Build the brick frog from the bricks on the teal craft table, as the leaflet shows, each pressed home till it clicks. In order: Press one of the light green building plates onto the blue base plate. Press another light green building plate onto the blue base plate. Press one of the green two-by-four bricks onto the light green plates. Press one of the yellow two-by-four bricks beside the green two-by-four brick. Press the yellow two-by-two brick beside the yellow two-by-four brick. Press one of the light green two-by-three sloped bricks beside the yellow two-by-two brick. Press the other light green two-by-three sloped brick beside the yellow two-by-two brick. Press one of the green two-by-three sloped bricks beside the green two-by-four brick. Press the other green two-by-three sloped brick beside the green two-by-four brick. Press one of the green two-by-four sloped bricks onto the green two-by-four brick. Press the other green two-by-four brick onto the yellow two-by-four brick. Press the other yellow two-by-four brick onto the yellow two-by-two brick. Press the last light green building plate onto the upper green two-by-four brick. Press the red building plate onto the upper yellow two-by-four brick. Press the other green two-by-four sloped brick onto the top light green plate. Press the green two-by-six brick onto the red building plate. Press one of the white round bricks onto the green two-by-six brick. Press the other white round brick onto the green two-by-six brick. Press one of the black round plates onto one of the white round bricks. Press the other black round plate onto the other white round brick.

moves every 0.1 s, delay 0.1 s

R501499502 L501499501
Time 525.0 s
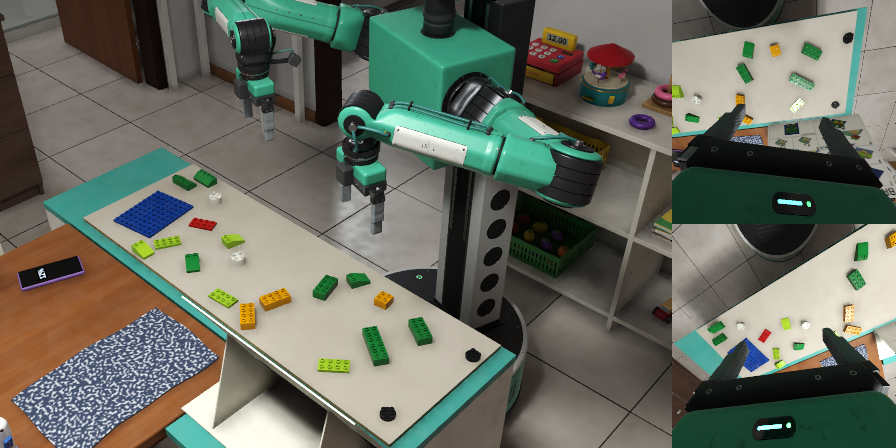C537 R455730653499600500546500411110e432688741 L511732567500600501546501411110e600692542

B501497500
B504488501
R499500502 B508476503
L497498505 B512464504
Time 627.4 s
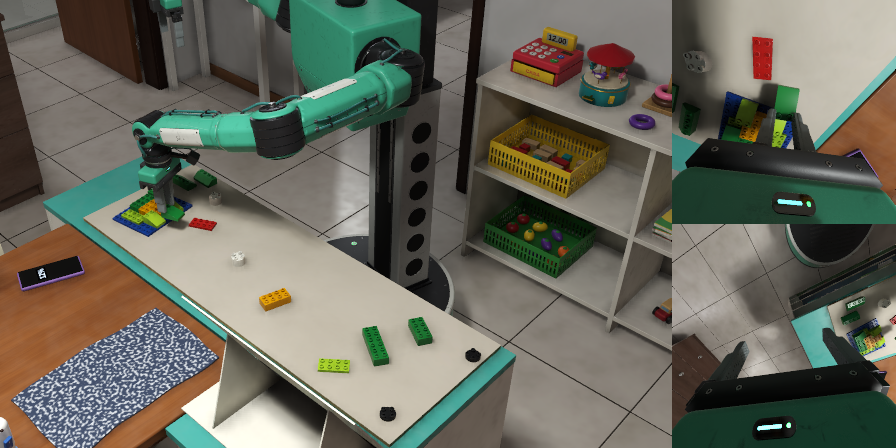C537 R388730777500600500550500413110e405707862 L392790660501600501458501409024e471709610

L448499523500511502500
L453499521500510501500
L465501515500507501500
L477503509500505501500
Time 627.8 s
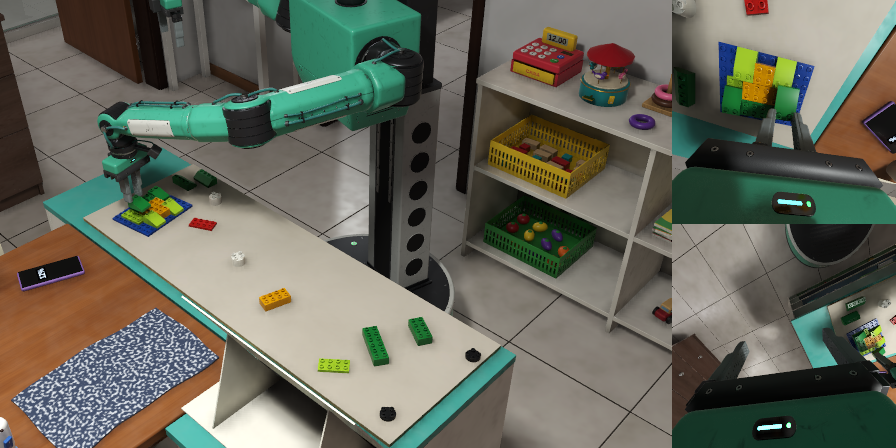C537 R388730778500600500550500413110e405706862 L371790671501600502445502417024e455713629

L489503502
hold
hold
hold
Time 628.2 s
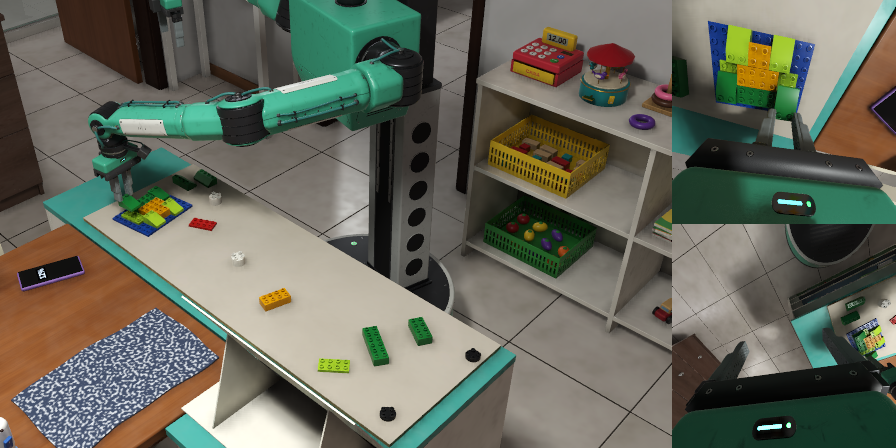C537 R388730777500600500550500413110e405706862 L366791672500600502442501419024e451716636

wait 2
L502499499
hold
L502498499
hold
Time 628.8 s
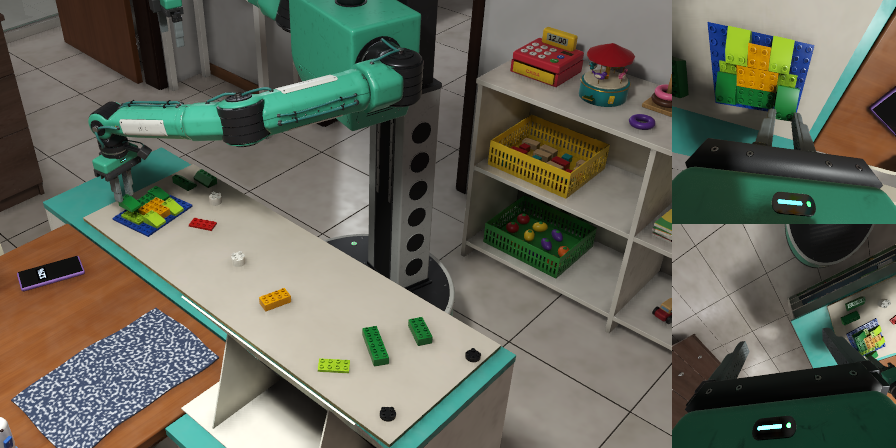C537 R388730777500600500550500413110e405706862 L367791672500600501442501418024e451716635

hold
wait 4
L501503500
L501507500
L501510500
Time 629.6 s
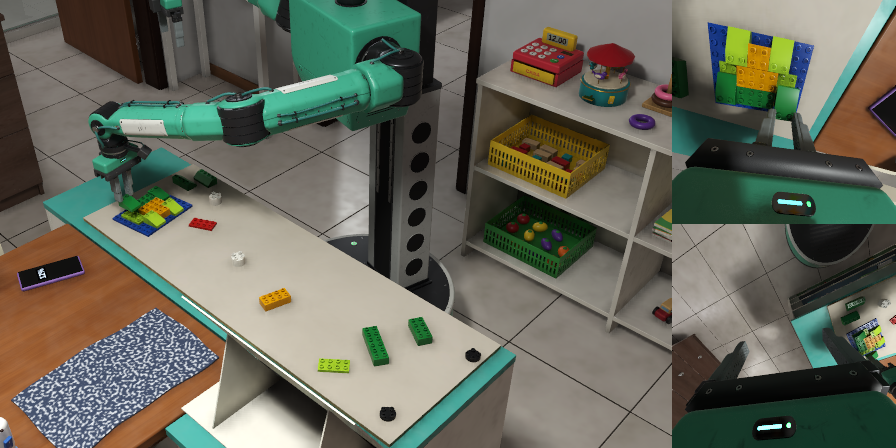C537 R388730777500600500550500413110e405706862 L367791672500600501442501418024e451716635

L500511501499500501500
L500511502e497506506
L501509502e498504505
L502505502e498503504
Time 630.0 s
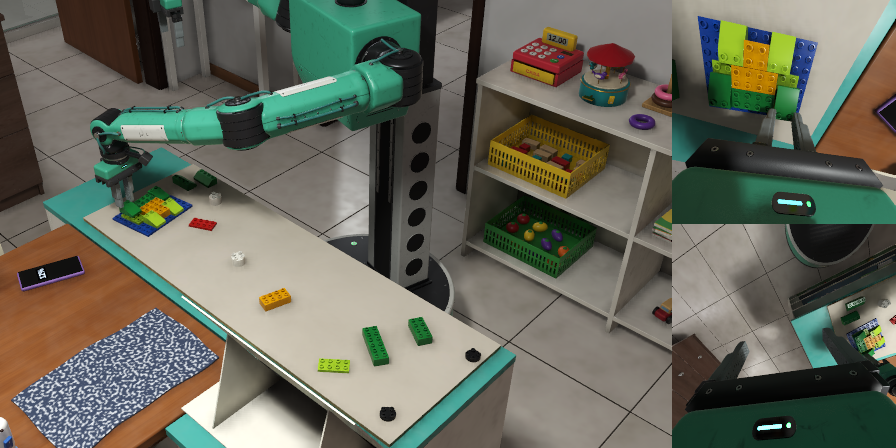C537 R388730777500600500550500413110e405706862 L366796673500600500442500418024e450719637

L501503502500500500509
L501506502
L501510500501500500500
L502513499502501502500
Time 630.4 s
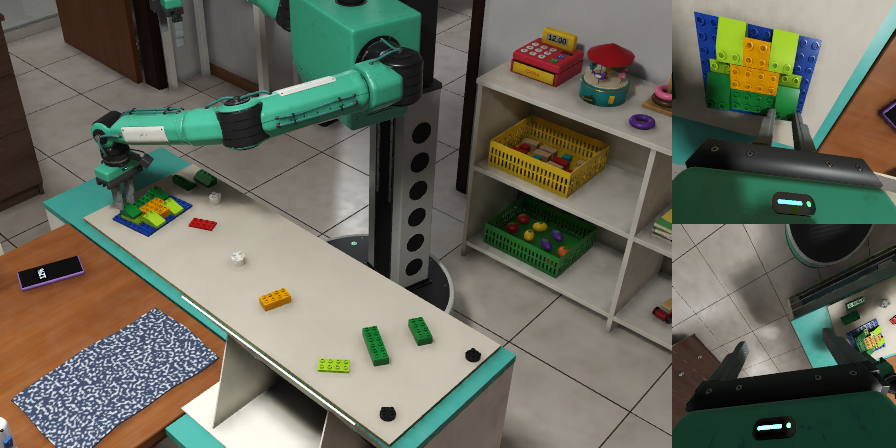C537 R388730777500600500550500413110e405706862 L366798673499600500442500418025e450720638

L502516499503500504500
L502517499503500503500
L502515499
L501507500499500498500
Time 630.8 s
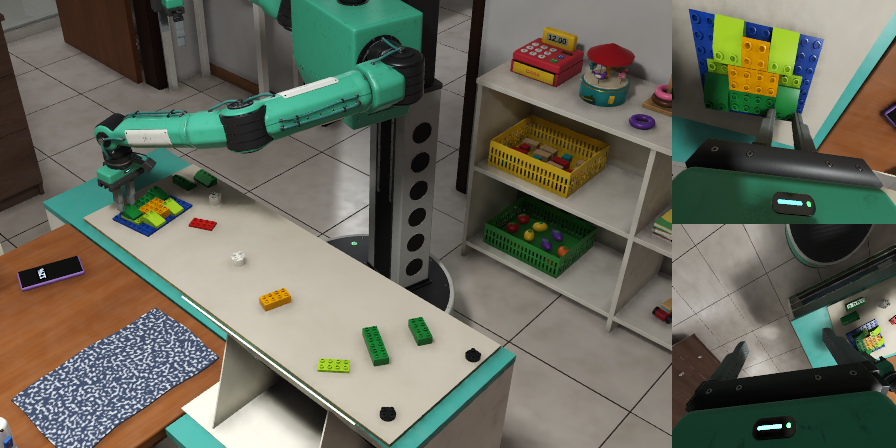C537 R388730778500600500550500413110e405706862 L366799673496600504442500418025e451721635

L501500500497500496500
L501499500
L502498500499500499500
hold
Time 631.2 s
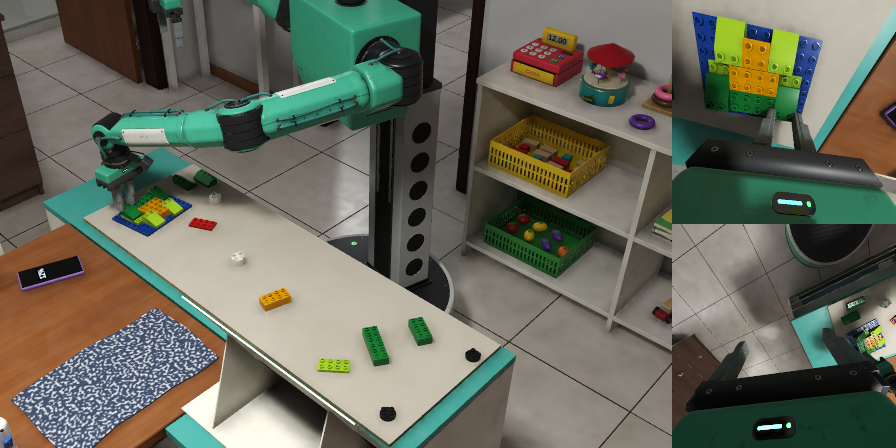C537 R387731777500600500550500413110e405706862 L366799673500600501442501419025e450721637

hold
hold
hold
L501499499500500500513
hold
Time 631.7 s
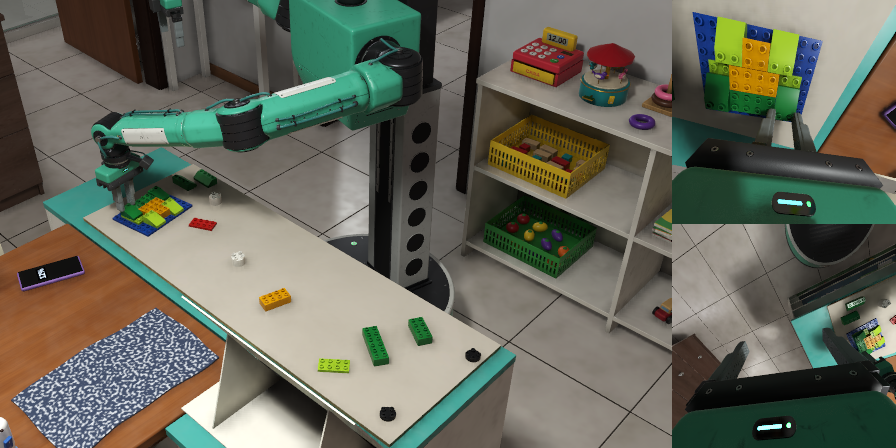C537 R388730777500600500550500413110e405706862 L366799673500600501442500419025e450720637

hold
hold
L504495502500498500500
L508488506500495500500
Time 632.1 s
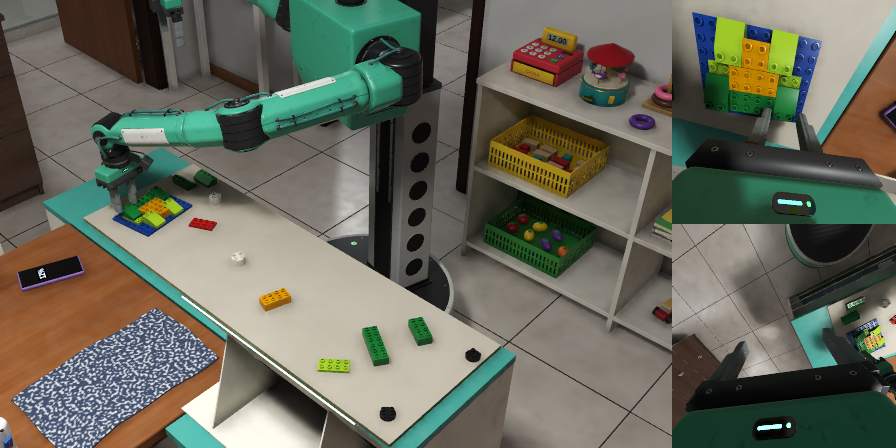C537 R388730777500600500550500413110e405706862 L366799673500600501442501418038e450720637

L515486513500487501532e502486494
L525490522500478501500
L534495530500470500500
L539497535500466500500
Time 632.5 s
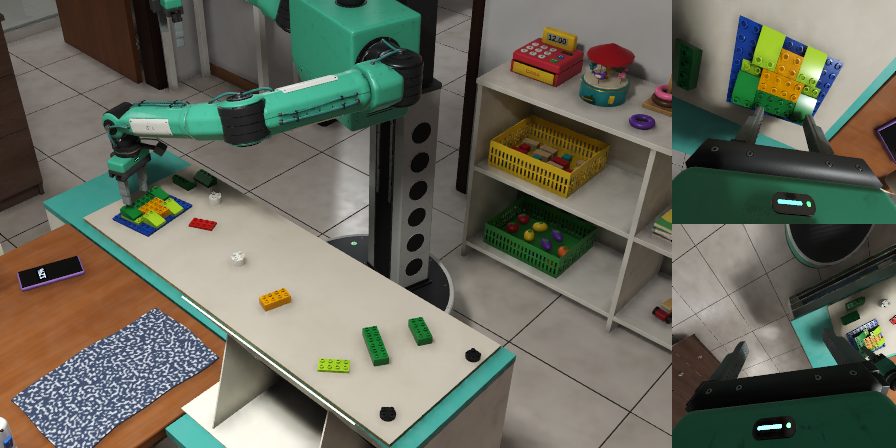C537 R388730777500600500550500413110e405707862 L374795680499600500463500407069e452715634

L541499537500463500500e502490497
L541500538500463500500e500488501
L541500538500463500500e499489503
L541500538500463500500e497493506
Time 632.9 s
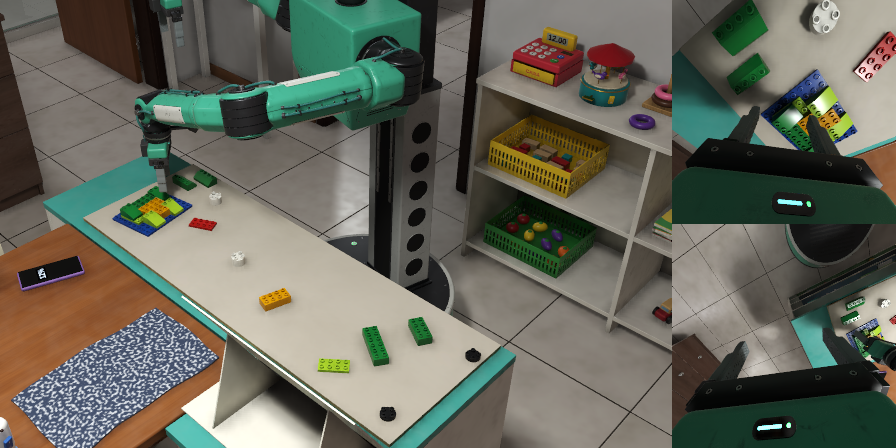C537 R388730777500600500550500413110e405706862 L390794695499600500514500401070e453710632

L540500536501464500500e496492508
L538501534501466500500e496494508
L532503528500471500500
L523507520500479500500
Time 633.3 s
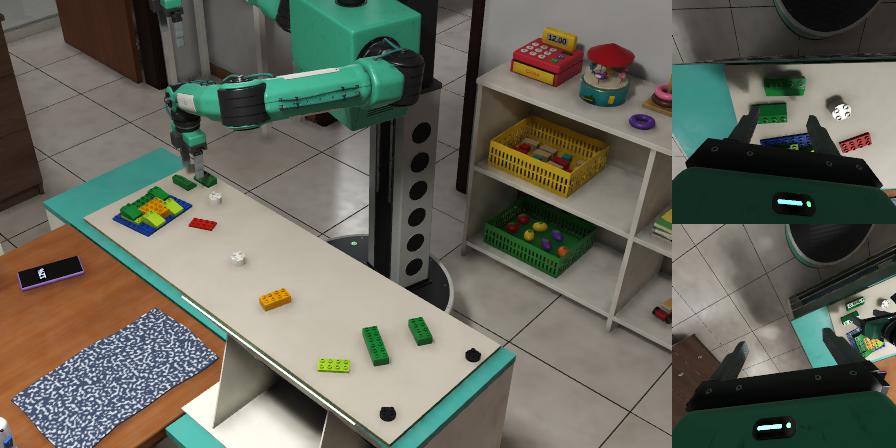C537 R388730777500600500550500413110e405706862 L405795708500600500556500417070e452706635

L513508512500488500500
L506505504
hold
hold
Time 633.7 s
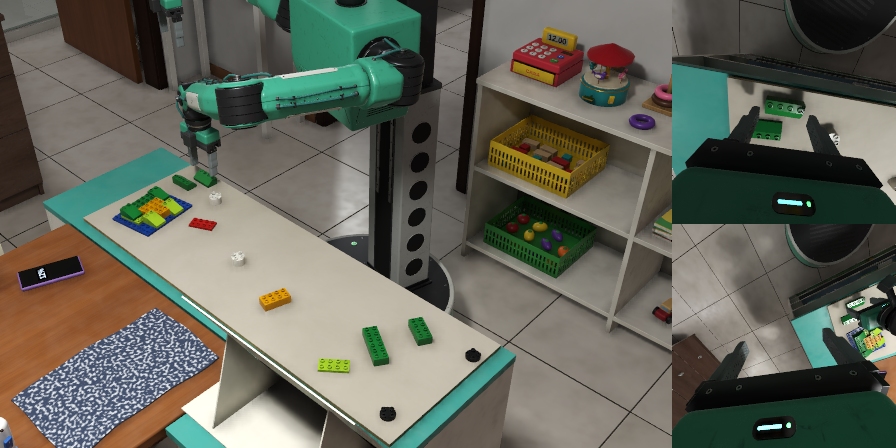C537 R388730777500600500550500413110e405706862 L411797714500600499572500430070e451707637

L501499500
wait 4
L503502501
L504505503
L504507502
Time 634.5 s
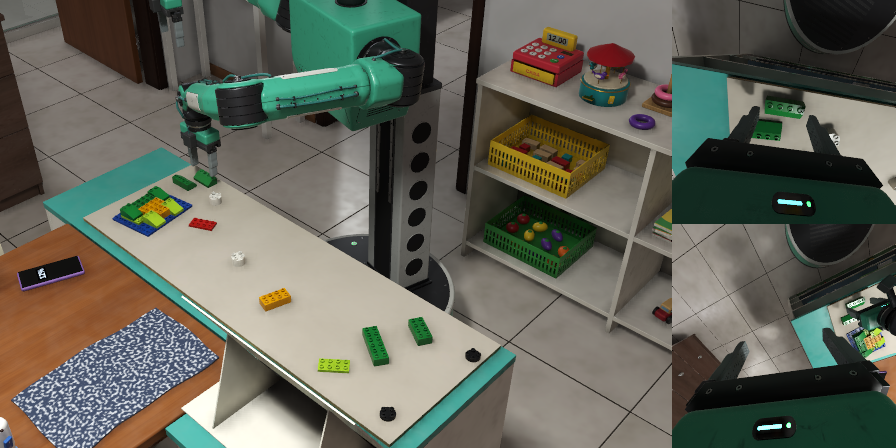C537 R388730777500600500550500413110e405706862 L411798714500600500571500430070e451708637

L502506501
L501506500
L501505500
hold
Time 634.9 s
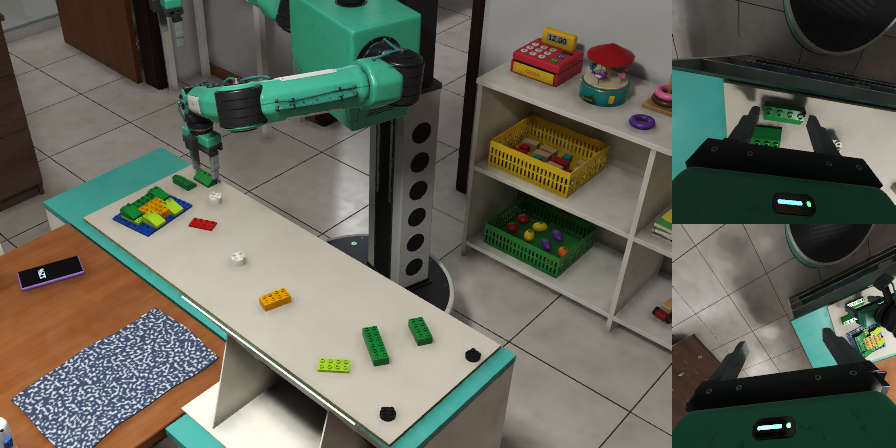C537 R388730777500600500550500413110e405706862 L412801715500600500571500430070e450709638

L501500499
L501499499500500500460
L501499500500500500460
L501499500500500500460
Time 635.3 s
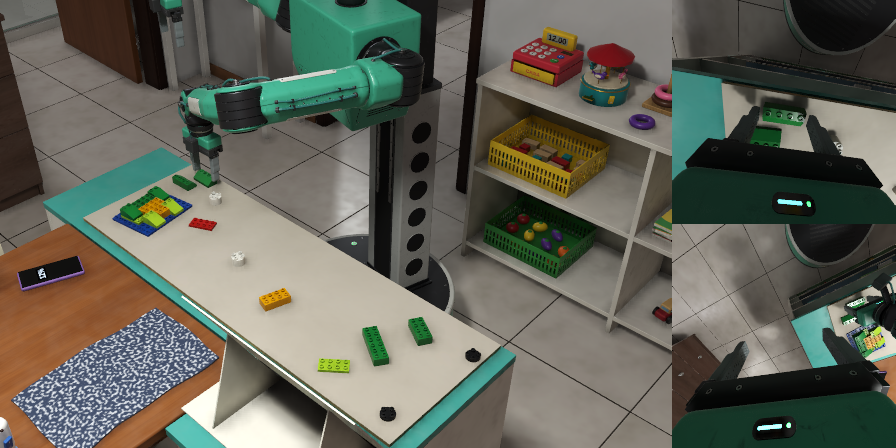C537 R388730777500600500550500413110e405706862 L412802715500600499571500430070e450710638

L501500500500500500490
L501500499500500500490
L501500499500500500490
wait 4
L501490500
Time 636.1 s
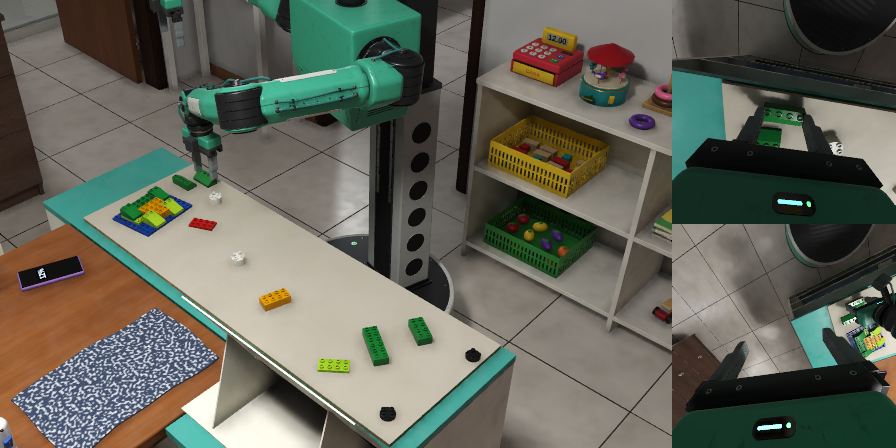C537 R388730777500600500550500413110e405706862 L412801715500600500571500430056e450710638

L500481498500502500500
L494475492500509500500e504486495
L487476485500517500500e506489491
L479481478501525500500e506493491
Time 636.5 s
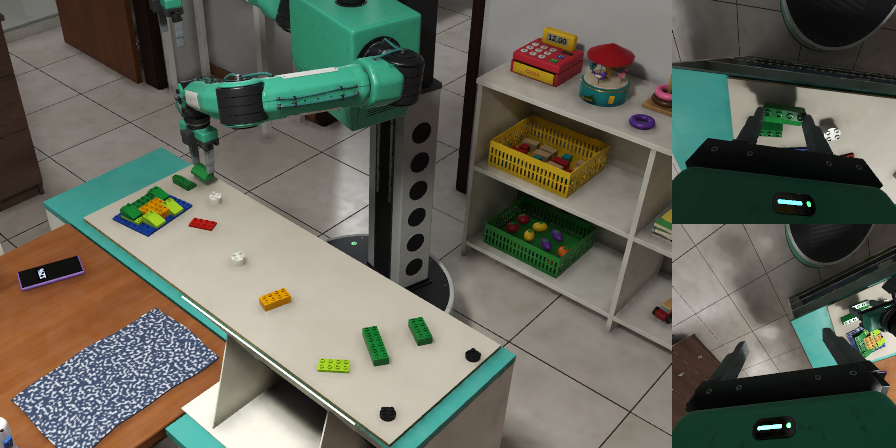C537 R388730777500600500550500413110e405706862 L411795714500600500567500426056e451707637

L475488473501530500500
L473493471500532500500
L474496470500533500500
L473498471500534500500
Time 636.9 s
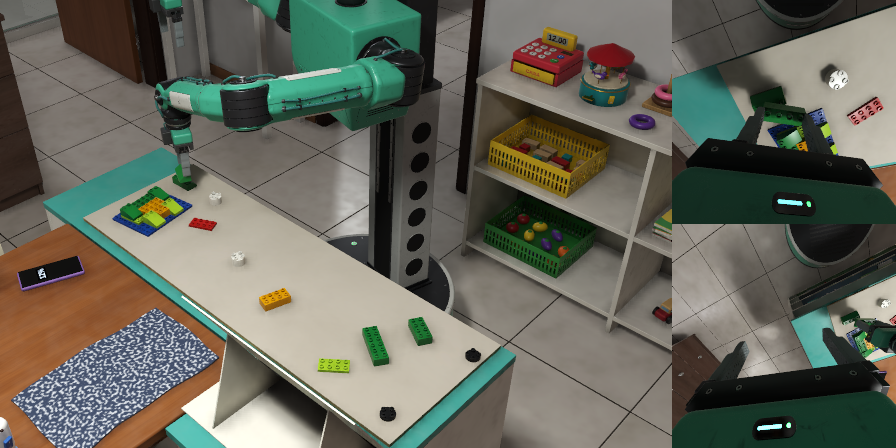C537 R388730777500600500550500413110e405706862 L399790702500600501527501404056e454705632

L473499470500534500500e501508497
L473499471499534500500e499506501
L473499471500533500500e499507501
L475499473500531500500
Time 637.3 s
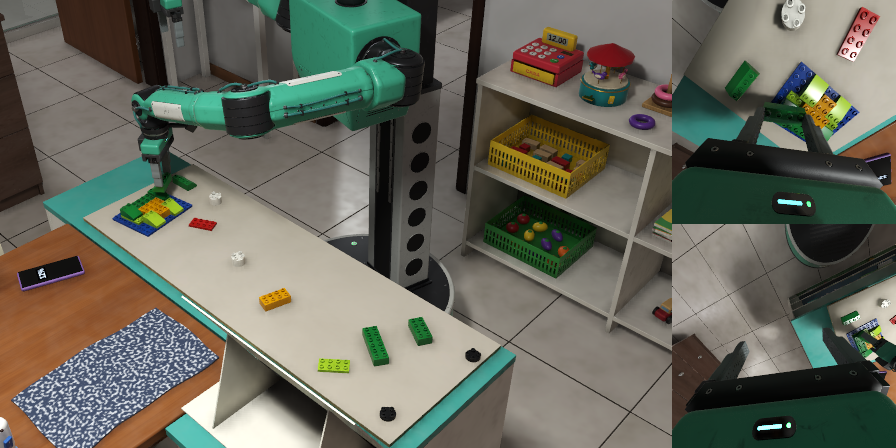C537 R388730777500600500550500413110e405706862 L387790690500600500478500402056e455709630

L478498475500528500500
L484502482500522500500
L489503488500515501500
L495502494499508501500
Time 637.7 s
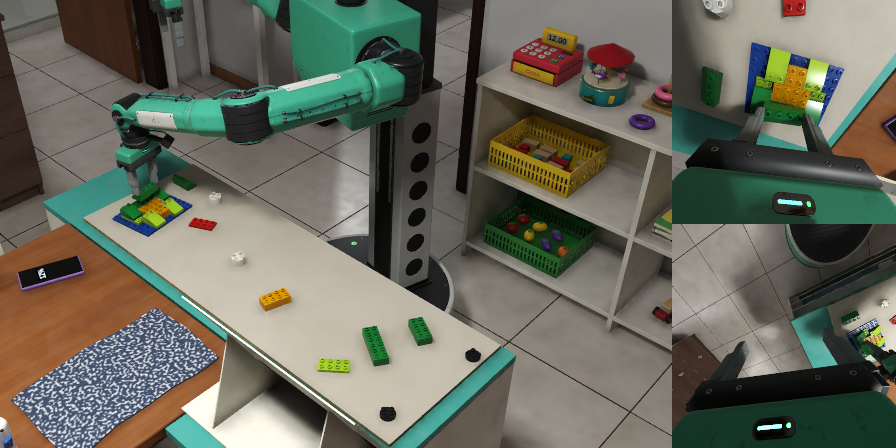C537 R388730777500600500550500413110e405706862 L378790681501600501445501416056e454712631

L499500497
hold
hold
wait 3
L501502501499500502500
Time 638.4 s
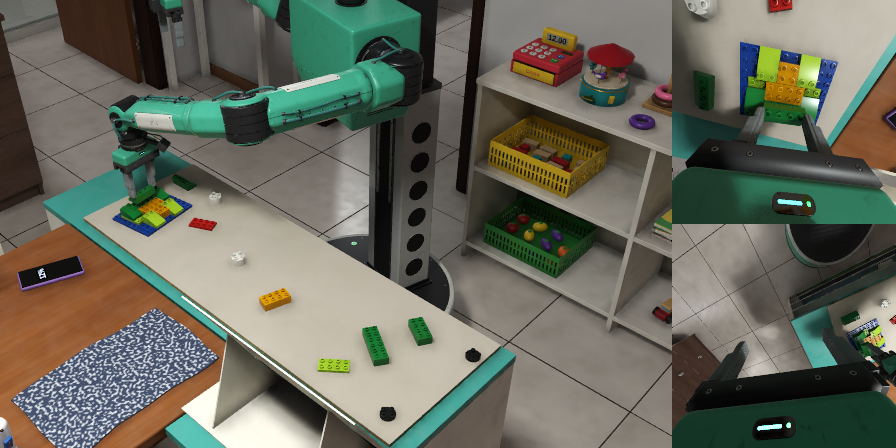C537 R388730777500600500550500413110e405706862 L376791680500600500442500419056e454713631

L501505502497501504500
L501506502497501504500
L501505502
L502503502
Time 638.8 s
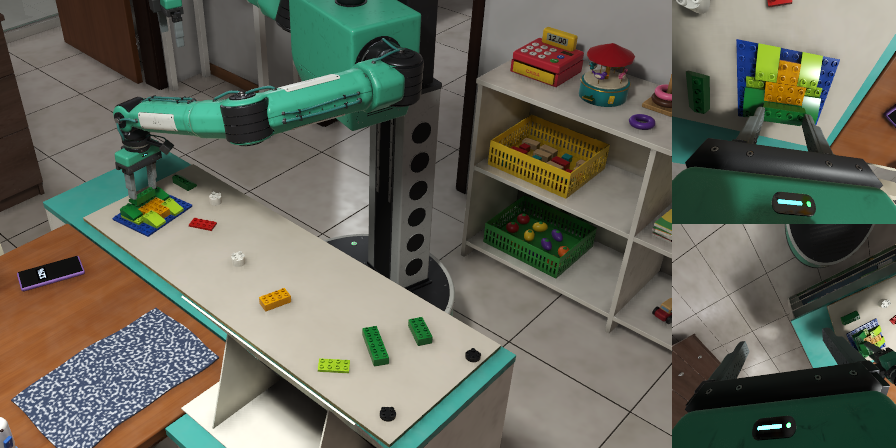C537 R388730777500600500550500413110e405706862 L376793680496600497441495419056e454713631

L502501502
L502500501502500499500
L501501500504500497500
L500502500504500497500
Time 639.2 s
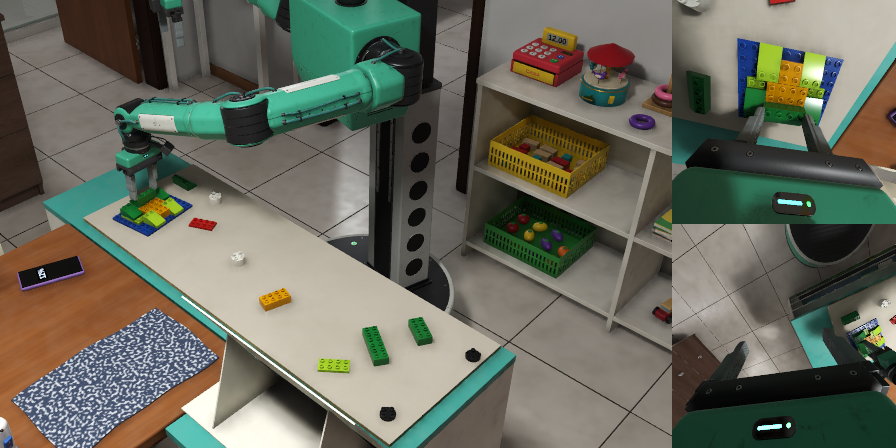C537 R388730777500600500550500413110e405706862 L377794681497600499441497419056e454714631

L499502500502500499509
L500506500
L501509499500500500500e497504504
L501511499498500498500
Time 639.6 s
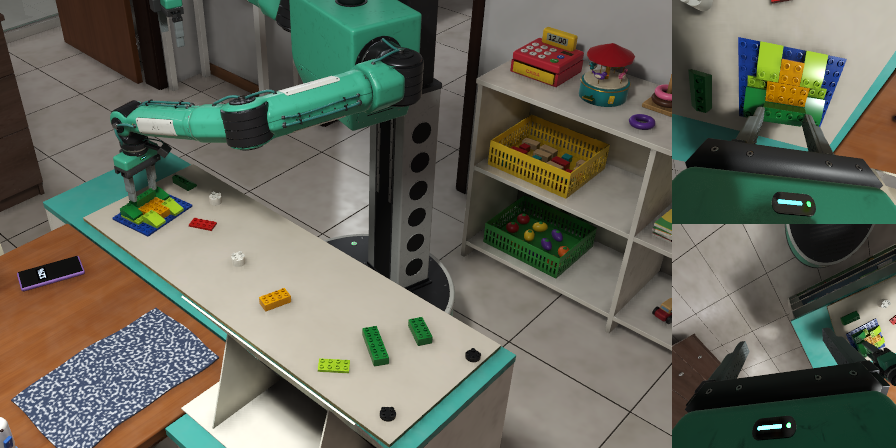C537 R388730777500600500550500413110e405706862 L376795681499600501441501419057e453716632

L501513499497500496500
L501513499497500496500
L502510498499500499500
L502505498501500502500
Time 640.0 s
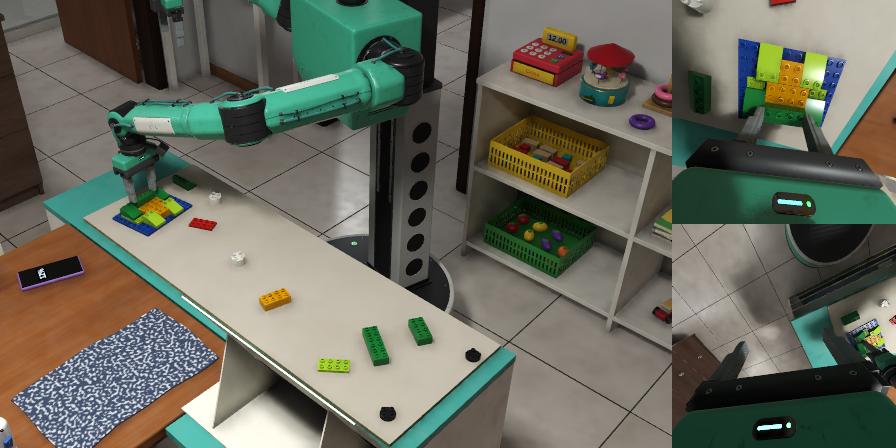C537 R388730778500600500550500413110e405706862 L376796681503600499441501419057e452716635

L502500498502500504500
L502499498502500503500
hold
L502499500
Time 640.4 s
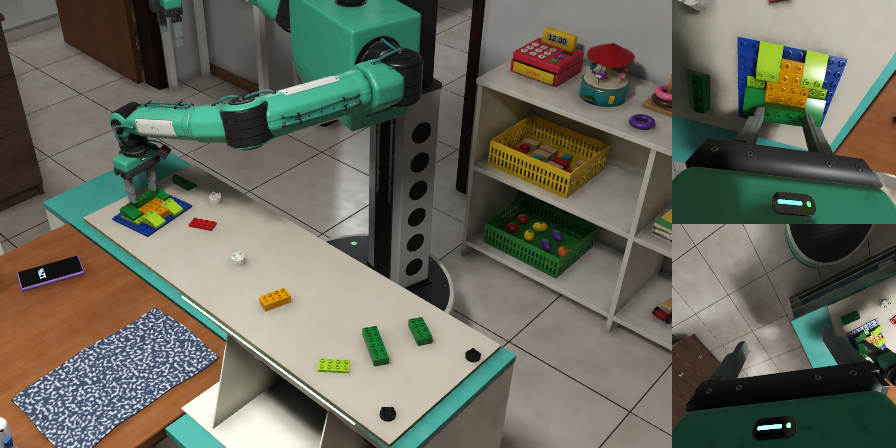C537 R387730777500600500550500413110e405706862 L376796681499600502441501419057e453716632

hold
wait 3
L502499501
hold
hold
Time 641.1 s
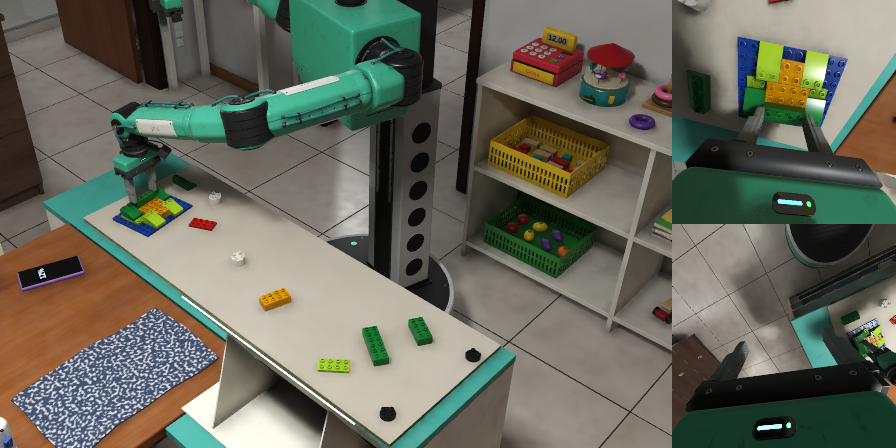C537 R388730777500600500550500413110e405706862 L376796681499600502441501419057e453716632

hold
L501499500500500500513
hold
hold
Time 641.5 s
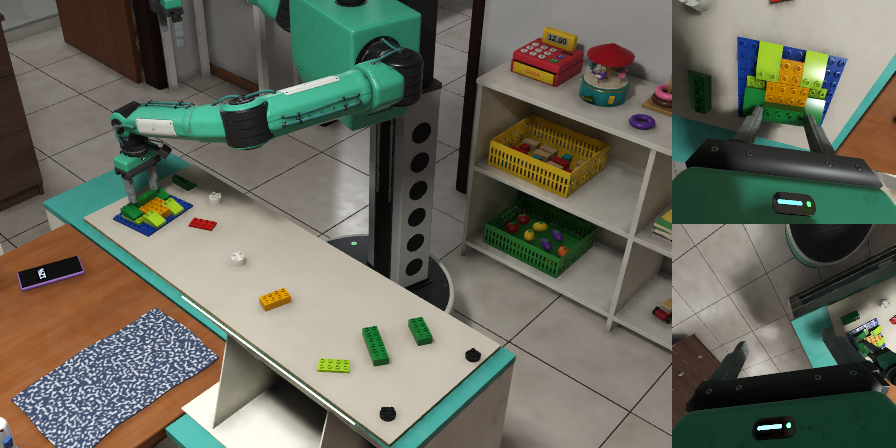C537 R388730777500600500550500413110e405706862 L376795681499600502441501419070e453716632

hold
L504495497
L508488495500499501500
L518486488500497501500
L532489478500495500500e522486471
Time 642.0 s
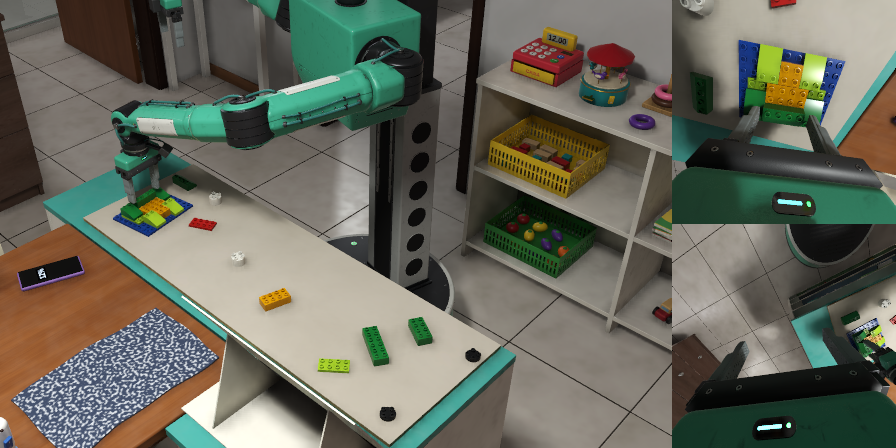C537 R388730777500600500550500413110e405706862 L377794680499600501441501419070e454715630

L544495469500494500506
L551497465500493500500
L554499464500492499500
L555499463500492499500e546492461
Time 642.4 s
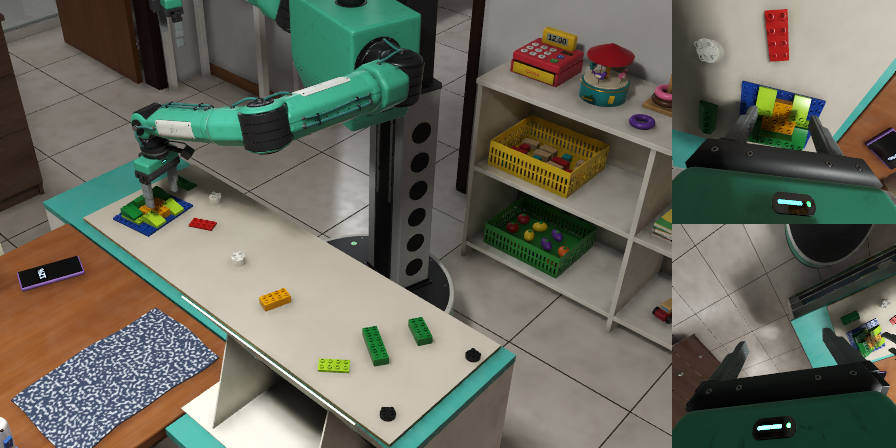C537 R388730777500600500550500413110e405707862 L390791671498600501447500415076e467710615

L556500462500492499500e547492465
L556500462500492499500e552495466
L555500463500492499500e554498469
L555500463500492499500e556498473
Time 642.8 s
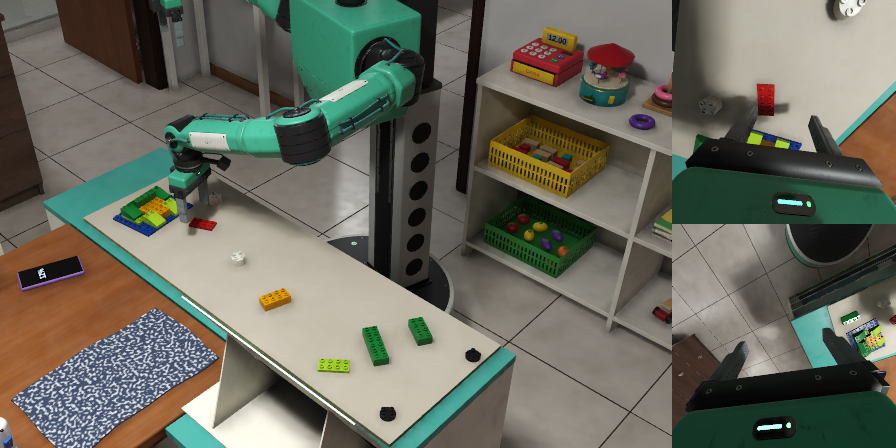C537 R388730777500600500550500413110e405706863 L415791653498600501459500409076e487706599

L555500462500492500500e560500476
L555500463500492500500e564501479
L556500463500492499500e565502484
L555500463500492499500e566504489
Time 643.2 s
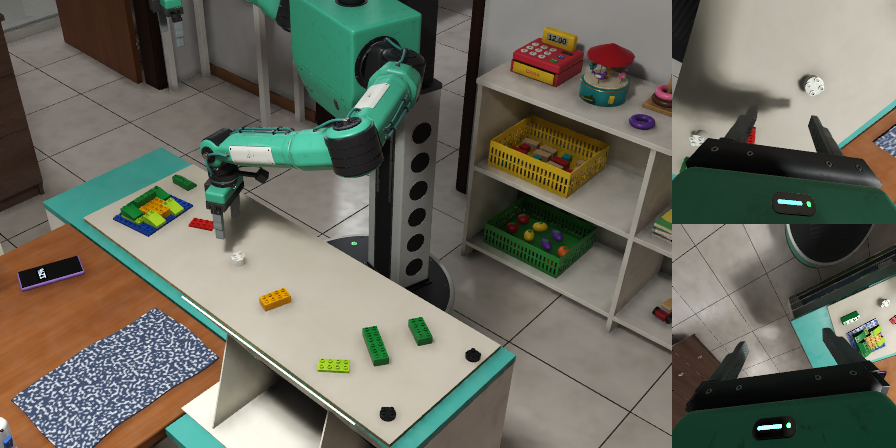C537 R388730777500600500550500413110e405706863 L438791637498600501469500405076e513706588

L555500463500492499500e569506493
L554500463500492499500e569507498
L554500463500492499500e571509503
L554500464500492499500e569512509
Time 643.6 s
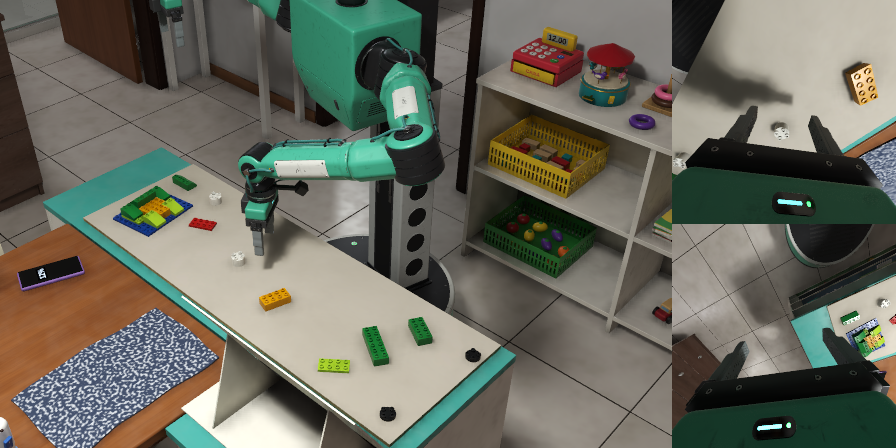C537 R388730777500600500550500413110e405706862 L460791621499600501481500402076e542708584

L554499464500492499500e568513514
L554499464500492500500e567516519
L554499464500492500500
L555501464500491499500
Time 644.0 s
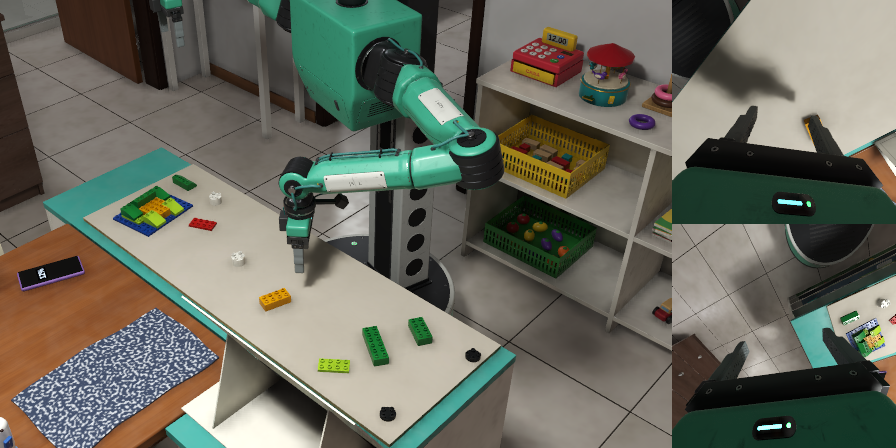C537 R388730777500600500550500413110e405706862 L482791605499600501492501400076e572714590

L553500463499492499500
L553500463499492499500e547517531
L554499463500492500500e541519532
L554499464500492500500
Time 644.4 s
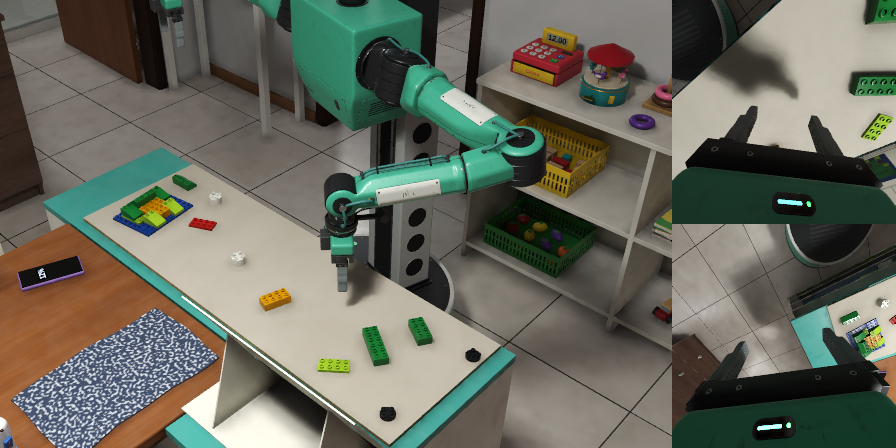C537 R388730777500600500550500413110e405706862 L505791589499600500504500400076e596721602

L554500464500492499500
L553500464499492499500e524509525
L551502465499492499500e520508522
L548504467499493500500e515506518
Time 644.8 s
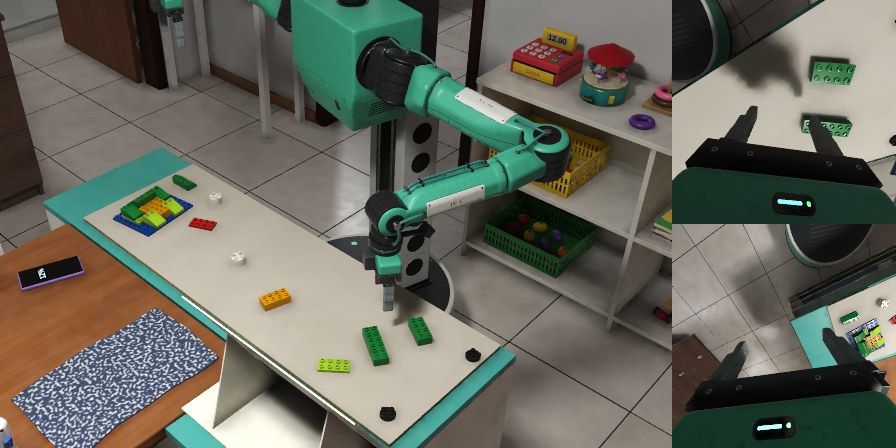C537 R388730777500600500550500413110e405706862 L527791574499600501516501401076e610726615

L538509475500494500500e509503511
L523514484e503501504
L511513492499498499500e500500500
L504506497e499500499
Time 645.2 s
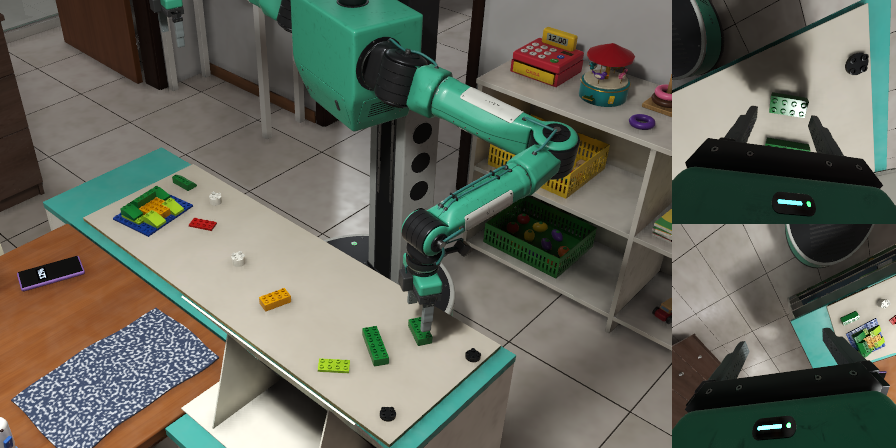C537 R388730777500600500550500413110e405707862 L543795563499600501524501403076e615728620

L501501500
hold
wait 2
L500499501
L499499501
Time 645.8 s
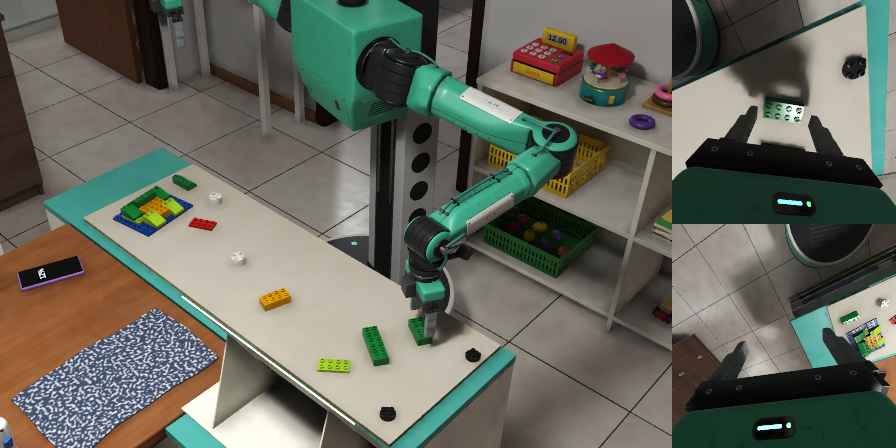C537 R388730777500600500550500413110e405706862 L544797562500600500525500403076e615728620

L498499501
hold
hold
L501499501
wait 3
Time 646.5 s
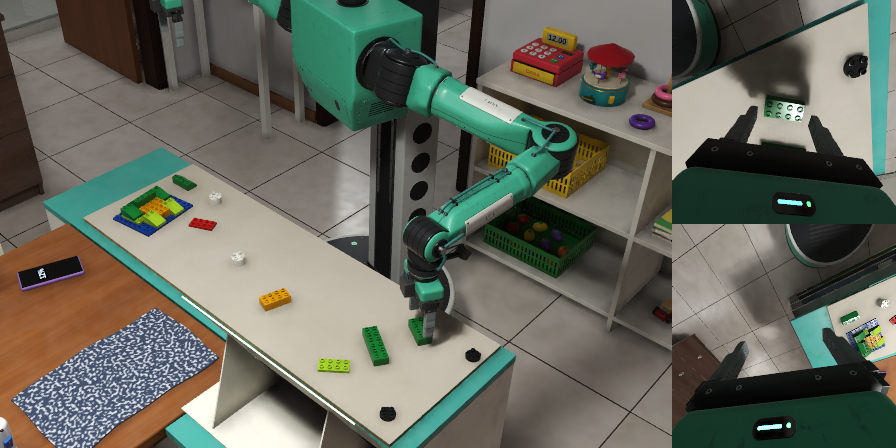C537 R388730777500600500550500413110e405706862 L543797562500600500525500403076e615728620

hold
L501506501
L501512501
L500514500
L500512500
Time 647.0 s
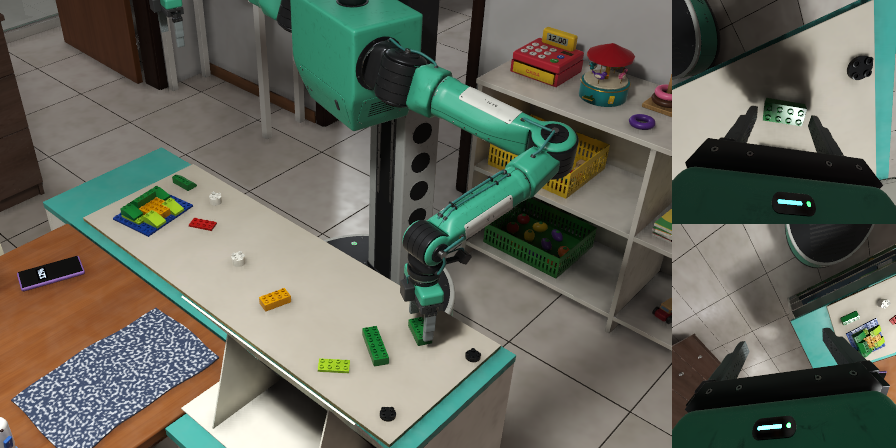C537 R388730777500600500550500413110e405706862 L543800562500600500525500403076e614728620

L500508501
L501504501
hold
hold
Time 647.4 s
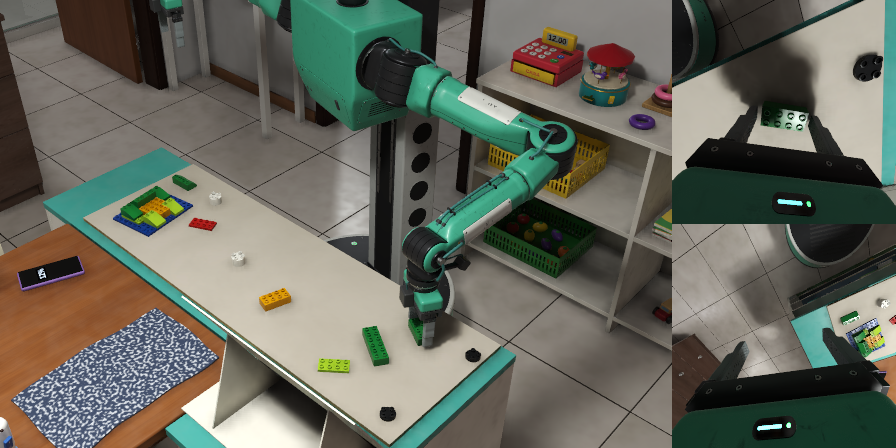C537 R388730777500600500550500413110e405706862 L543804562500600500525500403076e614727619

L500499501500500500460
L500500501500500500460
L500500501500500500460
L501499501500500500490
L501499500500500500490
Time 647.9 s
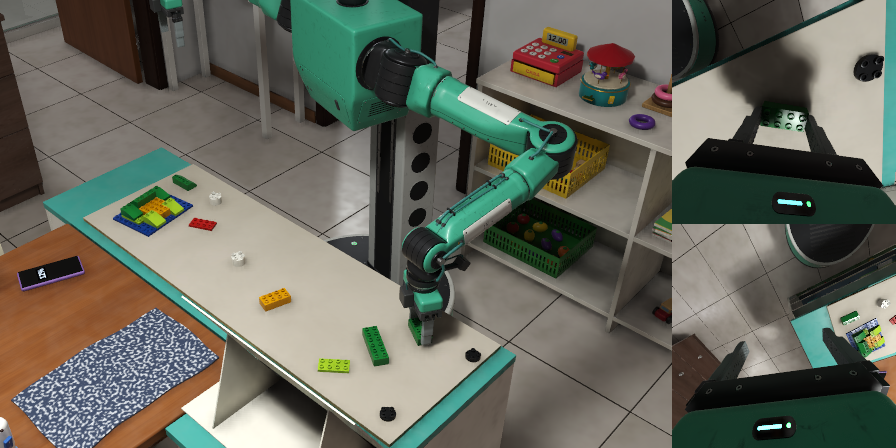C537 R388730777500600500550500413110e405706862 L543804562500600500525500403063e614727619

L501499500500500500490
L500499501
hold
hold
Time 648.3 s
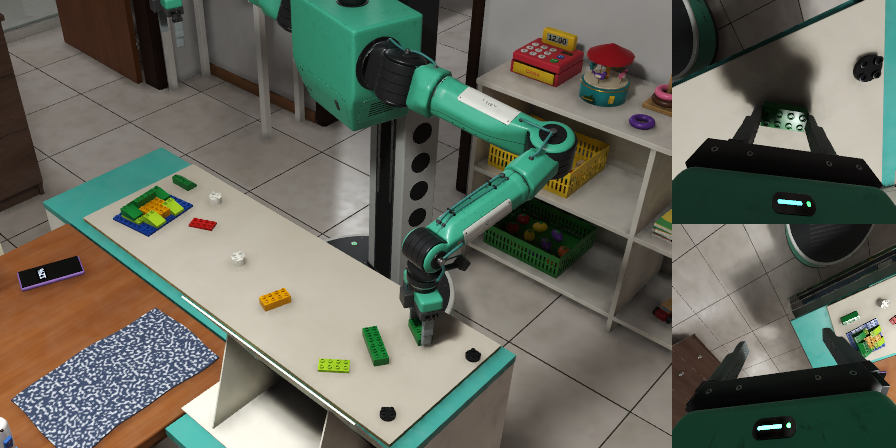C537 R388730777500600500550500413110e405706862 L543804562500600500525500403062e614727619

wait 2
L500489501e501504502
L498479502
L489471509500502500500
L478469518500504500500
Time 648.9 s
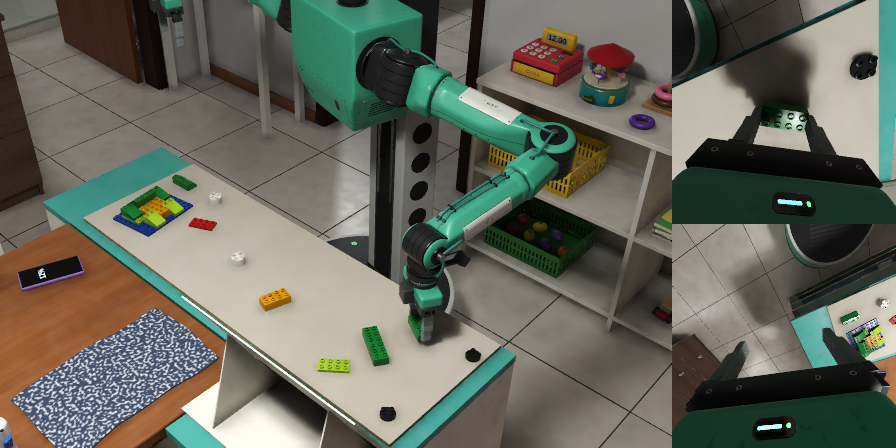C537 R388730777500600500550500413110e405706862 L543800562500600500525500403062e614728620

L464474526500506500500e492498490
L454483533500507500500e484497482
L449491536500508500500e478493476
L448496537501508500500e475489473
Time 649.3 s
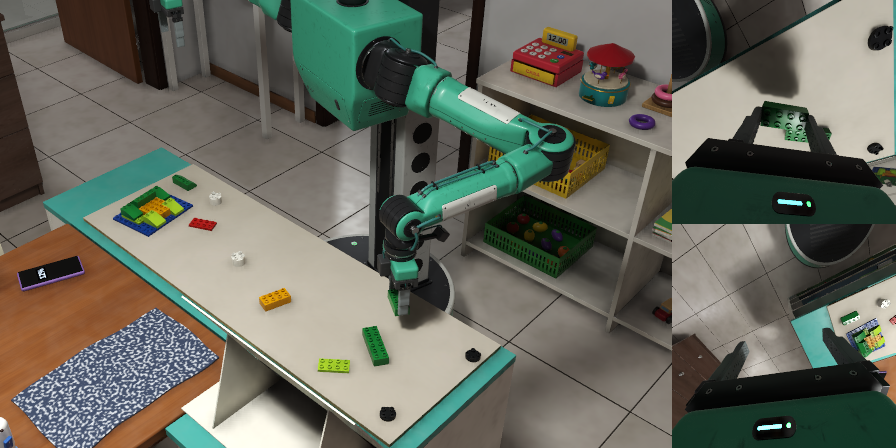C537 R388730777500600500550500413110e405706862 L529790572500600499517499402062e611727616

L448499538501508501500e470487471
L448499537500508501500e464485469
L448499537500509500500e457484467
L448499537500509500500
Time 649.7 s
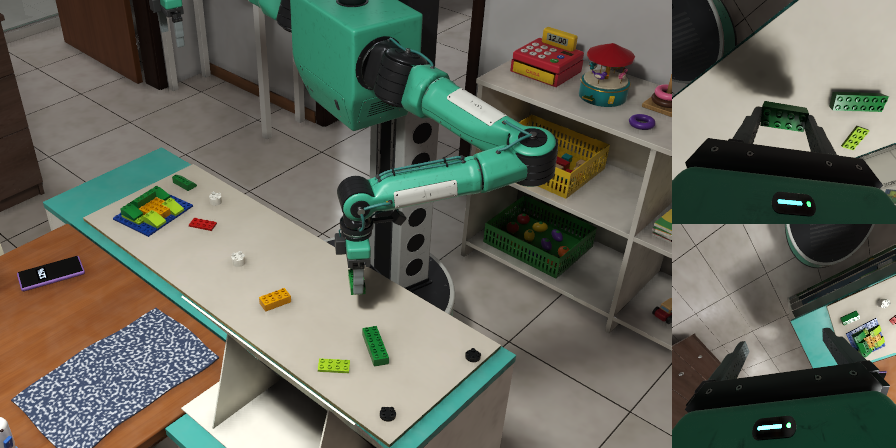C537 R388730777500600500550500413110e405706862 L507789588500600500506500400062e598722604

L448499537500508501500
L448498537500508501500
L449498537501508501500e436481476
L448499538501508500500
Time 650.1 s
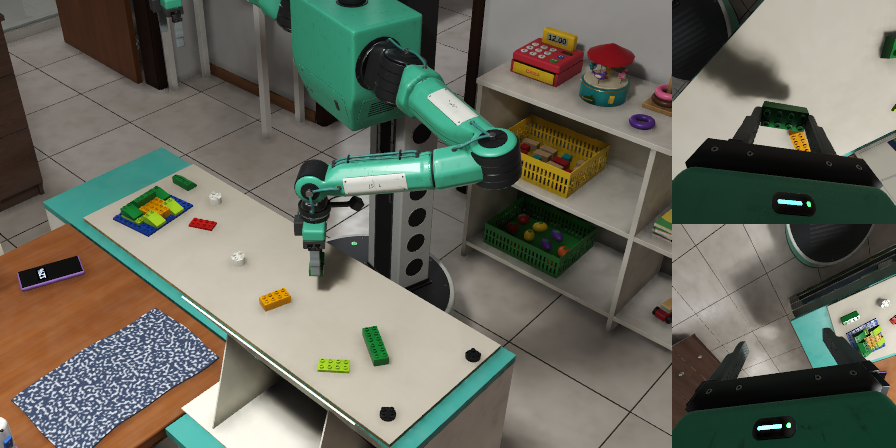C537 R388730777500600500550500413110e405706862 L485789603500600500493500400062e576715591

L448498536500508501500
L448499537500508501500
L449499536500508501500e428489496
L448499536500508500500e426490501
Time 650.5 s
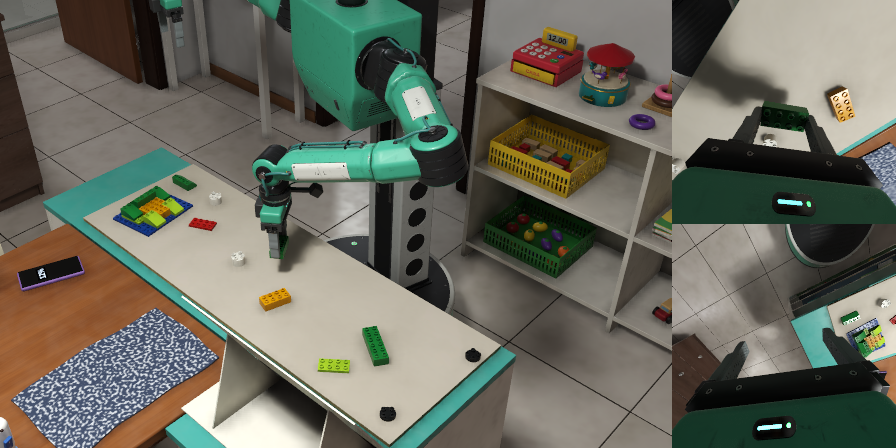C537 R388730777500600500550500413110e405706862 L463789619500600500482500402062e546708585

L448498537500508501500e430493506
L448499537500508501500e432495511
L448499536500509501500
L448499536500509500500
